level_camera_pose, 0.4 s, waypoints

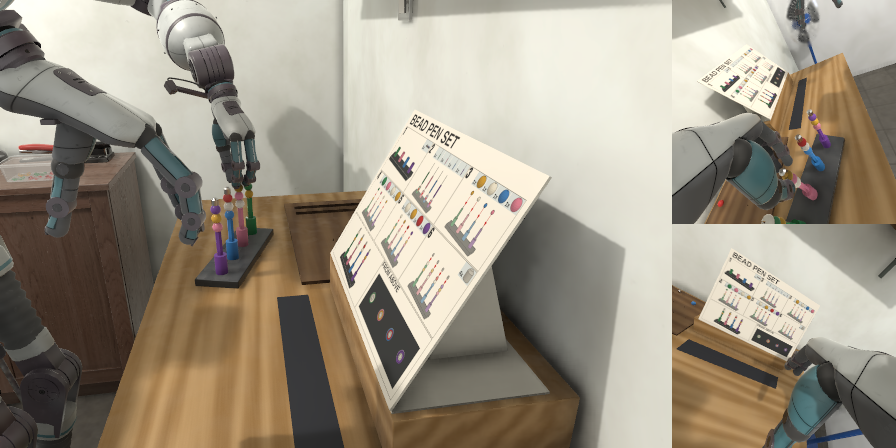R -226 193 499, 0 100 0, 100 0 -1, 119, tips 21 -14 152, 30 130 154, 6 130 155. L -219 305 1057, -1 100 0, -65 -1 76, 21, tips 21 -37 153, 34 -79 154, 9 -79 155. Base. Camera 482, 0 37 93, 100 1 0
R443548375500600500600500499119t500500500i500500500m500500500 L445576514499600500435499576021t500500500i500500500m500500500 B500500500

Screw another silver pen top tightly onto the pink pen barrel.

R444548375 L445576514500600500406500534022i500499500
